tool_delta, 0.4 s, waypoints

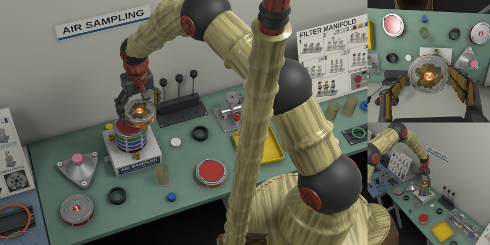R -137 1274 1055, -1 100 1, -90 -1 -43, 106. Base. Camera 1500, 0 78 62, 100 -1 0

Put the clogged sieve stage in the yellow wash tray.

R563355549501500475490 B500500500
